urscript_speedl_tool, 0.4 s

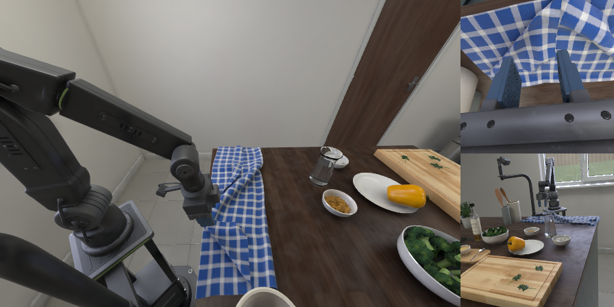R -62 385 246, 17 99 1, -3 0 100, 44. Camera 492, 0 59 81, 100 0 0

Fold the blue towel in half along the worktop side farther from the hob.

speedl(in_tool([-0.013, 0.000, -0.025, -0.01, 0.12, 0.00]), a=5)
rq_move(135)
